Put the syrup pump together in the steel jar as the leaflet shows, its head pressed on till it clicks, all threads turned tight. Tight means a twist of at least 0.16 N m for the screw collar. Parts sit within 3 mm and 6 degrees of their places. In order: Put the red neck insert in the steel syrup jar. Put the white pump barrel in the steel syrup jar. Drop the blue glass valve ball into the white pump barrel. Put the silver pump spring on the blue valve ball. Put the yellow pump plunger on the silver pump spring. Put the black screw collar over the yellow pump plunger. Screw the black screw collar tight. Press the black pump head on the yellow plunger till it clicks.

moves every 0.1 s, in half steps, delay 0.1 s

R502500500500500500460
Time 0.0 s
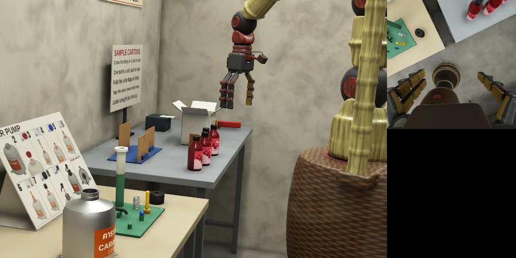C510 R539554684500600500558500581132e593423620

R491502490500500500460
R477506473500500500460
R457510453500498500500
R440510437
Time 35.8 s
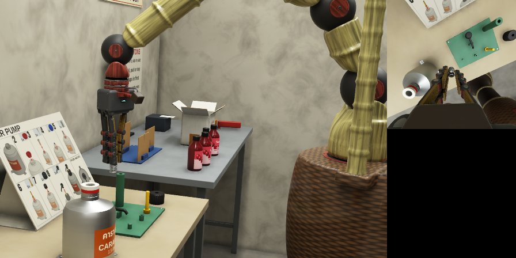C510 R450576582500600501561499579018e537451588

R485472392
R485476392
R483482393
R484492399
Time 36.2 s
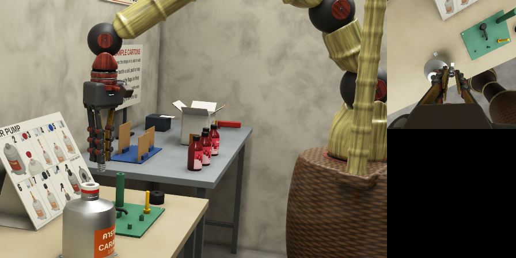C510 R446572562500600501561499579018e536452580

R490506420
R495516448
R498512478
R501504496
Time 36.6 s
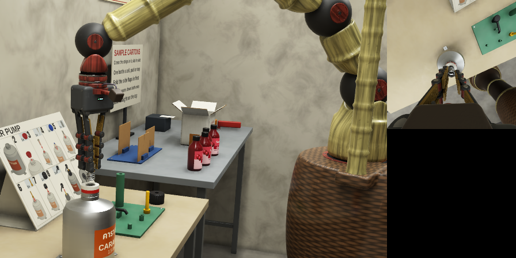C510 R443573546500600501561499580018e533457571

hold
hold
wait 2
R504508499
R504518501
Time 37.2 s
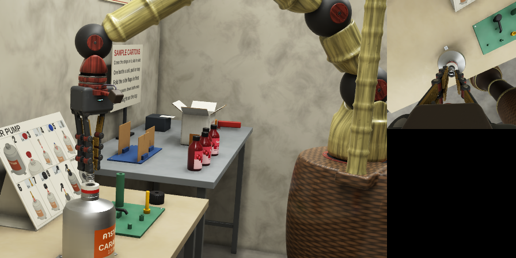C510 R443573546500600500561500579018e533457571

R504526501
R502526501
R504528501
R504528501
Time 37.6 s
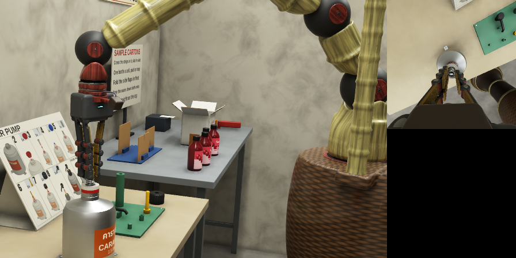C510 R443578546500600500561500579018e532459571

R504518499
R502506500
hold
hold
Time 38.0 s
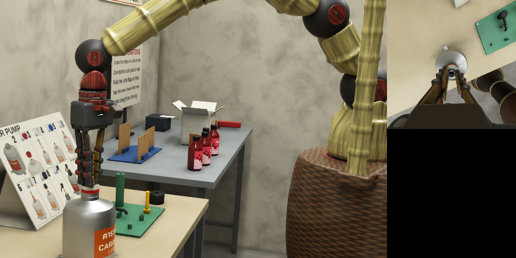C510 R443582546500600500561500579018e531461571

hold
hold
R502498501
hold
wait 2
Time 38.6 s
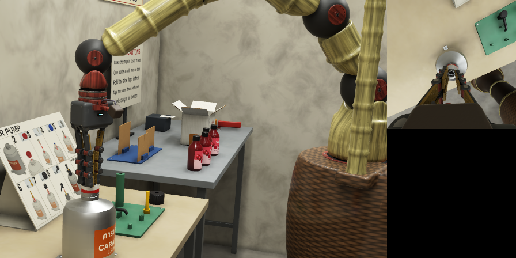C510 R443581547500600500561500579018e531461571

R502500501500500500514
hold
hold
hold
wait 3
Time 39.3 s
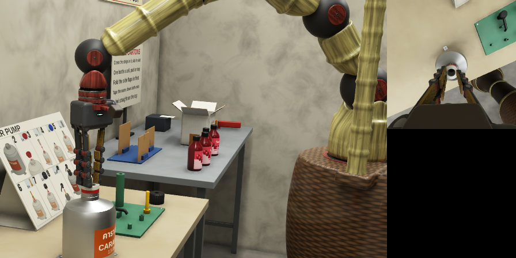C510 R443582547500600500561500579031e531461571

hold
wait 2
R507482511500500500493
R511468526
R518470555
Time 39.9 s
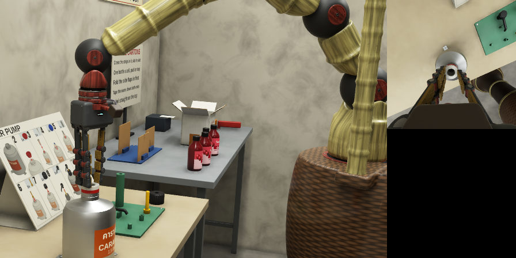C510 R444579548500600500561500579033e532458572

R528490584
R532504599
R533512603
R535520603
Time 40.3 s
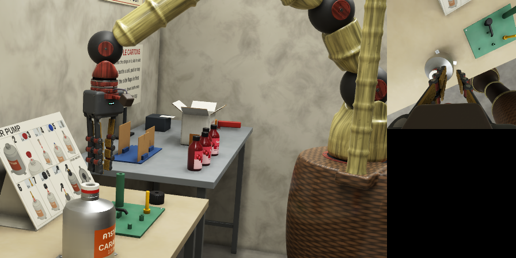C510 R449577565500600500561500579026e536452582

R533522603
R532526601
R532528599
R534534599
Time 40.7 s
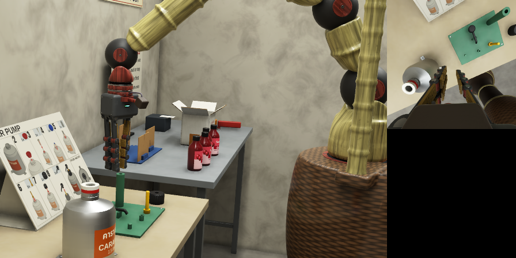C510 R455582584500600500561500580026e538451590

R532532599
R534536599
R531538597
R531542597
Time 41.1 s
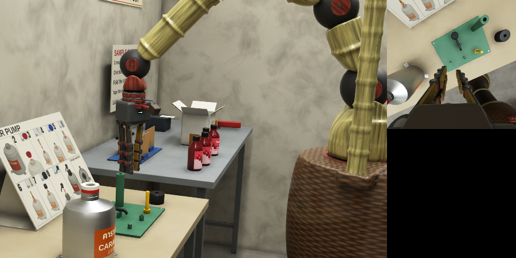C510 R462590608500600500561500580026e539452602

R531544595
R530548591
R527552582
R520548561
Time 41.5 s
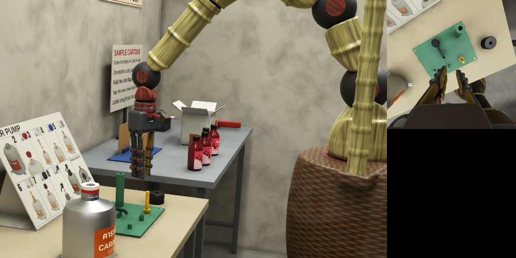C510 R468598626500600500561500580026e538455611

R513540536
R506522515
Re491498506
R502500501
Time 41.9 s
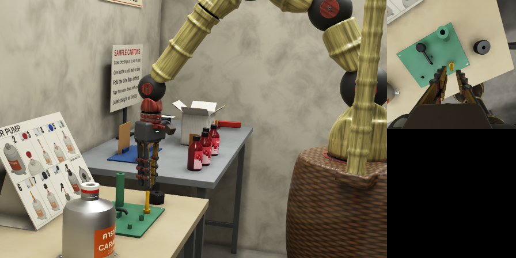C510 R470607635500600500561500580026e536459616

hold
hold
hold
R502514500
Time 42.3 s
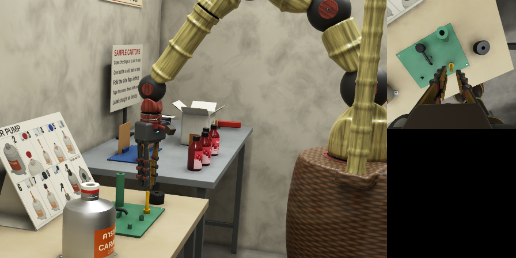C510 R470607635500600500561500580026e536459616

R502530500
R504540499
R502538500
R504534499
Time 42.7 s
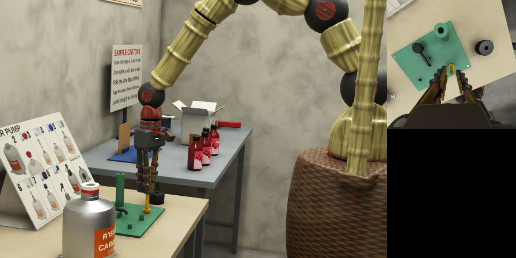C510 R470614635501600500561499580026e532464617

R502526500500500502475
R504516501
R502506501
hold
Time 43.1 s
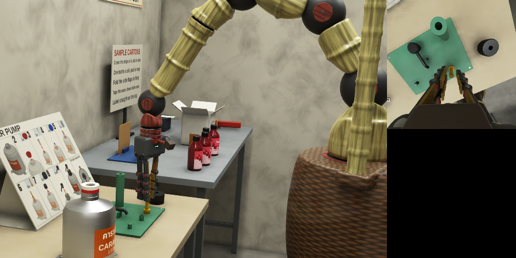C510 R470618635500600500561500580026e531466617

hold
hold
hold
hold
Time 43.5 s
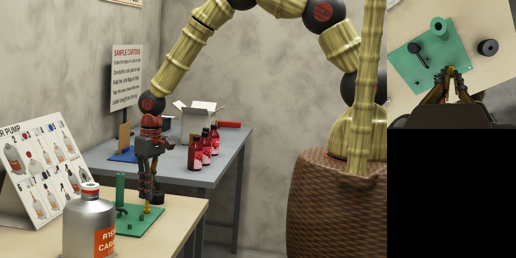C510 R470618635500600500561500580009e531466617

hold
R501478496
R498454486
R492432467
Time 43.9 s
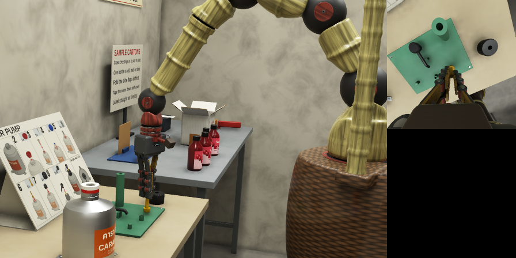C510 R470615634500600501561500580008e532465617

R487426448
R480426431
R480434423
R477438419
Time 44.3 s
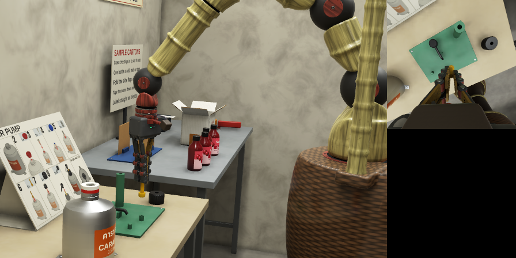C510 R467599622500600501561499579008e537456610

R477440417
R476442415
R476446413
R475450411
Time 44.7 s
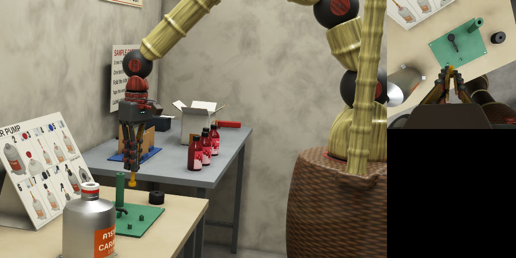C510 R461587604500600501561499579008e540450600

R475452409
R475452409
R477456409
R474458408
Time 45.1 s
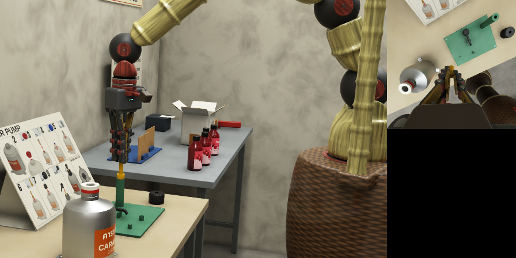C510 R454575582500600501561499579008e540448588

R474462406
R473464404
R475468403
R476478405498500500500
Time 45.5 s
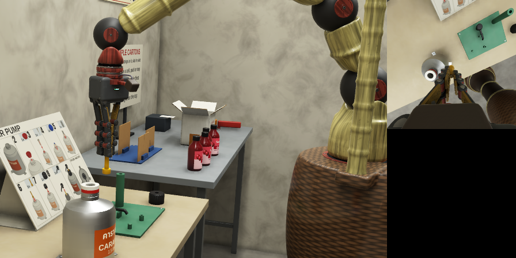C510 R448567562500600501561499579008e538449579

R475488411
R483506432
R491518459
R500516484
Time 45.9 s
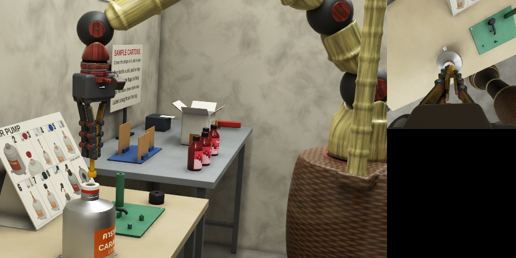C510 R444568547500600501561499579008e535454572

R501506498
R502500501
hold
R502502500
R504510501
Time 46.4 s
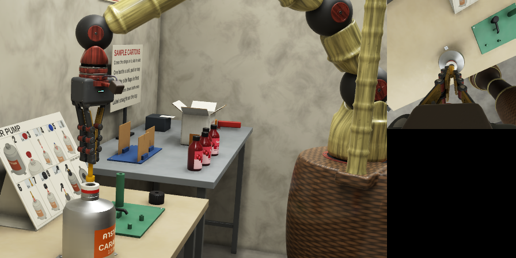C510 R443568547500600500561500579008e534455572

R504518501
R504522501
R504524501
R505528503
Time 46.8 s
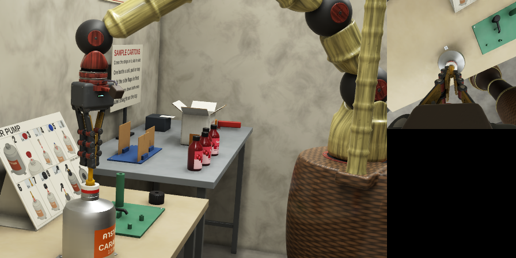C510 R443571547500600500561500579008e534456571

R505536503
R505534503
R505528503
R507526502
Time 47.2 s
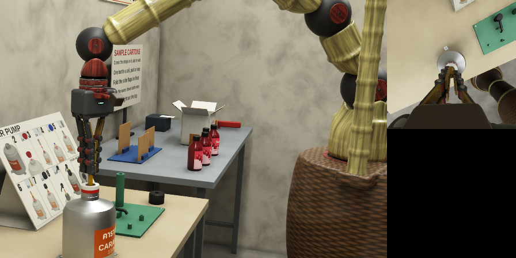C510 R443576547500600500561500579008e532458571

R507524502
R507520502
hold
hold
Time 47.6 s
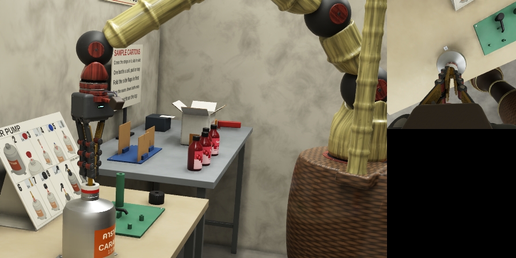C510 R443577547499600500561500580008e532458571

R507510502
R507502502500500500514
R507500502
hold
R504500501
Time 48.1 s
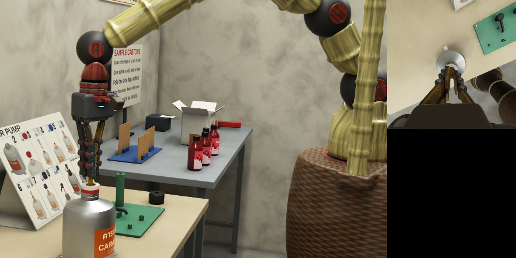C510 R444577547499600500561500580008e532458571

hold
hold
hold
hold
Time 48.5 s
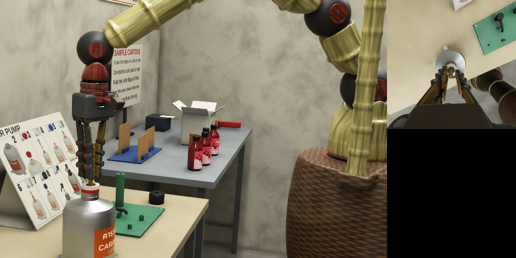C510 R444577547499600500561500580022e532458571

hold
hold
R502476500
R503452503500500500540
R506440515500492500540
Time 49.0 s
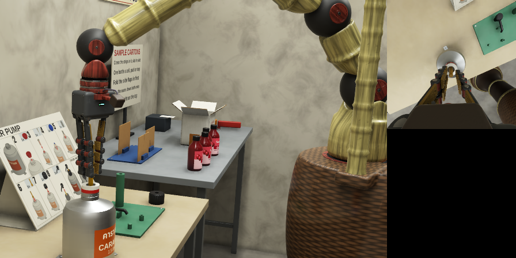C510 R444572547499600500561500580022e534456572

R513452536500484500540
R519474565500480500540
R525496591500476500540
R529514604500476498540
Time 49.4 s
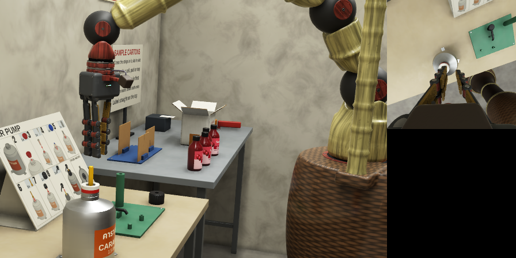C510 R447566560499600500549501587031e538449578

R529522604500476500536
R529530604502478500500
R530532602502480500500
R528534602502480500500
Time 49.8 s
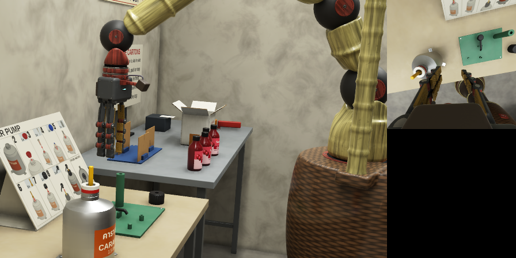C510 R452571579500600500535501594061e540447586

R528536600500480500500
R530540600500482500500
R528540600502482501500
R527540598502482501500
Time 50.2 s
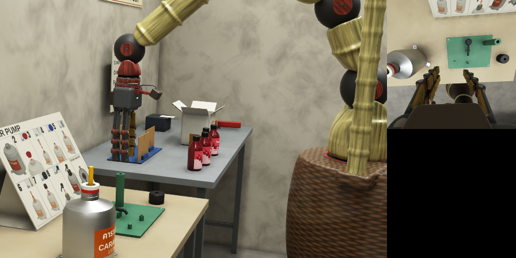C510 R458579600500600499522501598066e541447596

R527542598502482500500
R527544598502482500500
R529546598502480500500
R529546596500480500500
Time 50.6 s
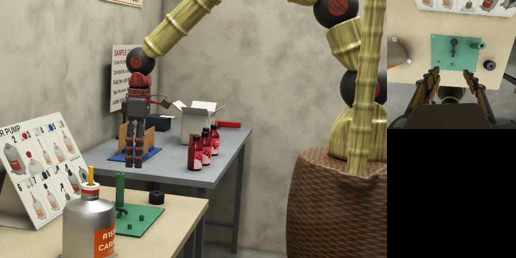C510 R463588621500600499508501600067e540450606

R526548594500482502500
R526550594502482501500
R526550594502482501500
R526554594502480500500
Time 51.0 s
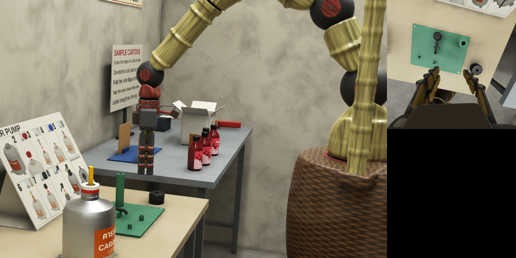C510 R469598641500600499494501600067e539455617

R526556592502480500500
R525558589500480502500
R523558581500478502500
R517552560502480501500
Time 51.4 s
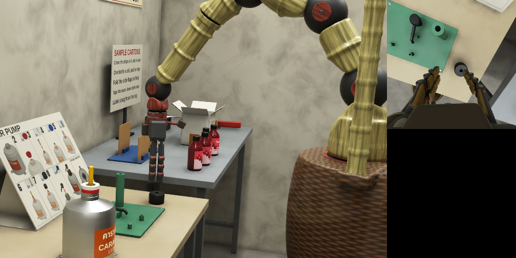C510 R474610661500600499479501598067e537463630

R513542534502484500500
R506522515
hold
R502500500
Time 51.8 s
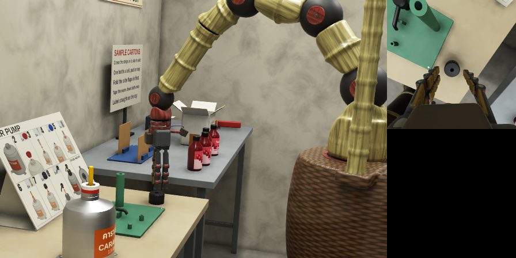C510 R476617668500600499470501595066e536470636

hold
hold
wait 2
R501502498
hold
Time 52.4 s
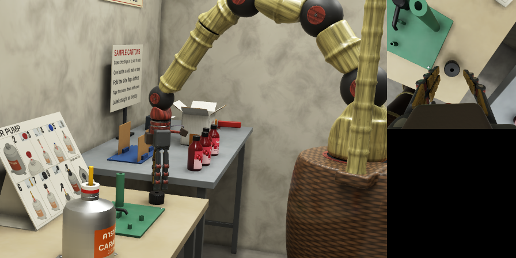C510 R476617667500600500470500595067e535470636

hold
R502500501
hold
R502508501
R503522503
R503534503
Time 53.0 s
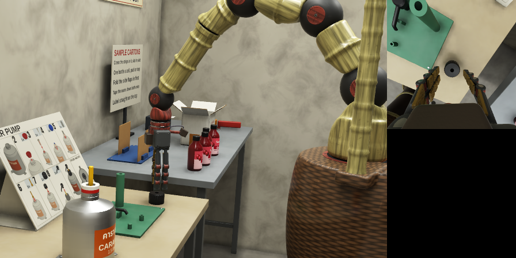C510 R476619667500600500470500595066e535471636

R500536502
R502534500
R502528500
R502520500500500502478
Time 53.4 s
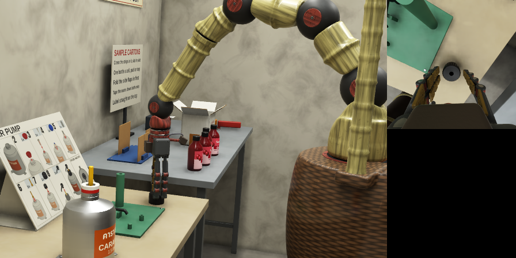C510 R476625668501600499470501595067e533475637

R502510500
hold
hold
hold
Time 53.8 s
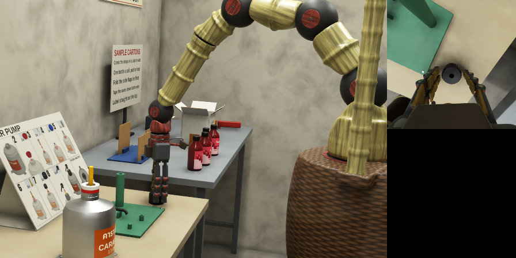C510 R476628668500600500470500595066e532477638

R502502501
hold
hold
hold
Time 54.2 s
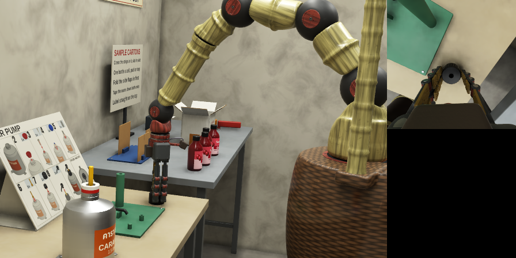C510 R476628668500600500470500595051e532477638

R500478492500494500493
R497452480500488500504
R489430457500480500500
R485428434500476500500
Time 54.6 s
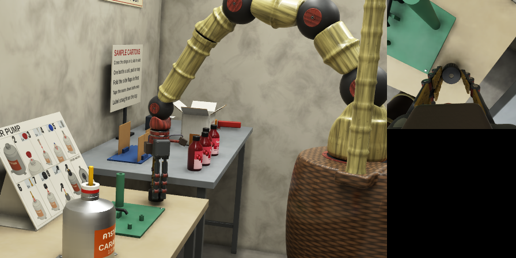C510 R475621665500600500464500593050e534470634

R479428419500474500500
R480434412500476498500
R479438408498476499500
R478442407498478500500
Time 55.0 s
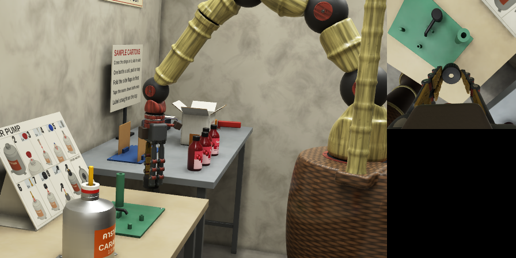C510 R471608650500600501450499586050e536462624

R478444407498478500500
R478446405498478500500
R477448403498478499500
R477450403498478499500
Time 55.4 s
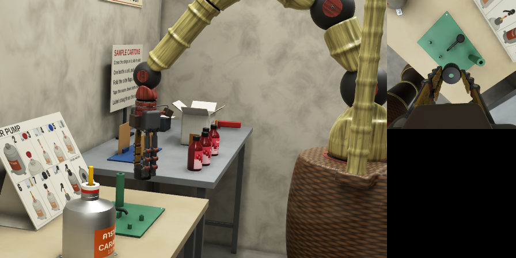C510 R465595627500600500435499576050e539453609

R477450403498478500500
R477452403498478500500
R477454401500478500500
R475454401500476500500
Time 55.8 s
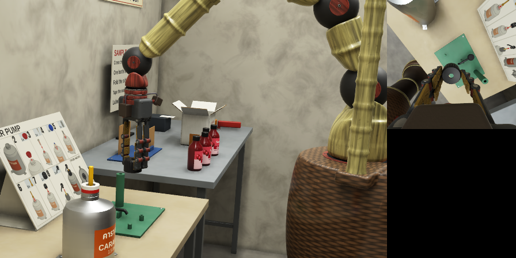C510 R460585609500600500424500566050e540450601

R477456401498476500500
R477456401498478500500
R476458399498478500500
R476460397498476500500
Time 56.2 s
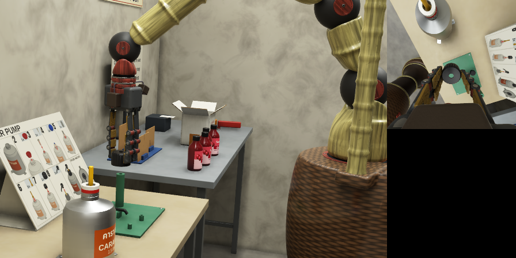C510 R454576588500600500414500552050e540448591

R476464397498474500500
R476466399498474500500
R476468397498472500500
R478474398498472500500
